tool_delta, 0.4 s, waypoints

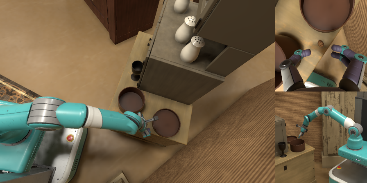R 133 761 137, 41 90 14, 32 0 -95, 43, tips 0 -29 109, 10 28 109, -10 28 109. Camera 823, 11 92 38, 99 -12 0

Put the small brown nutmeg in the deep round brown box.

R499499510500500500493t500507500i500495500m500495500
